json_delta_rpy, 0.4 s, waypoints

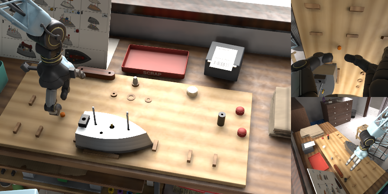R 610 -123 75, -2 0 -100, 96 -29 -1, 30, tips 0 -30 158, 30 125 157, 0 24 160, -30 124 157. Base. Camera -401 -324 1088, 71 -5 -71, -8 -100 -2

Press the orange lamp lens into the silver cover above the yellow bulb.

{"arm": {"position": {"x": 2.8, "y": 1.5, "z": -11.6}, "rotation": {"roll": 0.0, "pitch": -0.2, "yaw": 0.0}, "grip": 0.14, "thumb": {"thumb_x": 0.0, "thumb_y": 4.5, "thumb_z": 0.6}, "index": {"index_x": 0.0, "index_y": -0.1, "index_z": -0.9}, "middle": {"middle_x": 0.0, "middle_y": -0.2, "middle_z": -1.1}, "ring": {"ring_x": 0.0, "ring_y": 0.3, "ring_z": -0.3}}, "base": {"forward": -0.2, "left": 0.0, "turn_left": 0.0}}
